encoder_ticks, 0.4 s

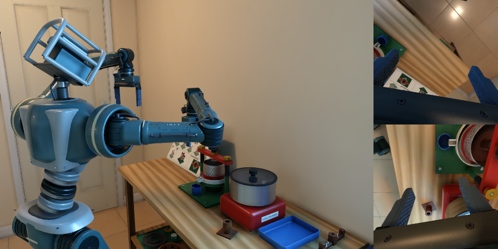R joints 84 60 -67 104 90 -108 150, 443 -307 292, 2 -1 -100, 96 -28 2, 70. L joints 128 12 -88 89 -52 99 -99, 352 -14 462, 0 0 -100, 0 100 0, 110. Torso joints 423. Base. Camera -626 -888 640, 84 49 -22, 50 -87 -2
3003,2731,1283,3235,3075,824,3753,70,3507,2183,1046,3061,1453,3180,922,110,423,0,0,2048

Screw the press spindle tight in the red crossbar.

3011,2731,1278,3241,3084,823,3752,70,3508,2183,1046,3061,1453,3180,922,110,422,0,0,2048
